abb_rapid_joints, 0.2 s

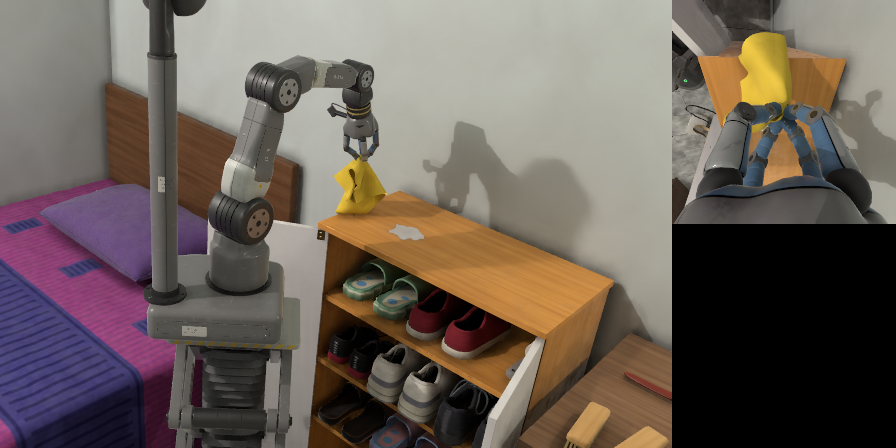R joints 42 9 91 1 62 44, 333 -283 641, 24 -20 -95, 3 -98 22, 2, tips 0 -13 123, 7 0 122, 0 3 119, -7 0 121. Torso joints 236. Camera -1380 -77 1279, 90 -8 -44, -5 -99 9
MoveAbsJ [42.5,9.4,90.5,0.7,61.8,43.8], vmax, fine, tool0;
g_MoveTo 2.0;
Set_thumb [0.0,-12.8,122.9];
Set_index [7.2,0.0,121.7];
Set_middle [0.0,2.5,119.1];
Set_ring [-6.7,0.0,120.8];
Set_torso [235.8];

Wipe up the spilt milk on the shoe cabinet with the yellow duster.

MoveAbsJ [46.3,11.1,97.9,0.6,52.0,43.9], vmax, fine, tool0;
g_MoveTo 0.0;
Set_thumb [0.0,13.1,104.1];
Set_index [-24.9,0.0,93.1];
Set_middle [0.0,-23.6,94.6];
Set_ring [23.6,0.0,94.1];
